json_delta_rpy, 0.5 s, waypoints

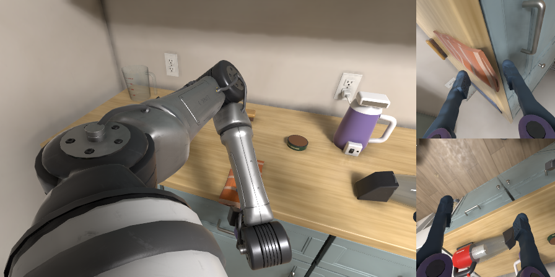R 442 56 1106, 0 0 -100, 0 100 0, 100. L 308 372 891, 28 77 -57, -47 -41 -78, 55. Camera 77 79 1386, 34 72 -60, 90 -43 0

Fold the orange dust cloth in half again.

{"right": {"position": {"x": 0.1, "y": 0.0, "z": -0.2}}, "left": {"position": {"x": 2.0, "y": 1.9, "z": -0.6}, "rotation": {"roll": 1.6, "pitch": -4.7, "yaw": 1.4}}}
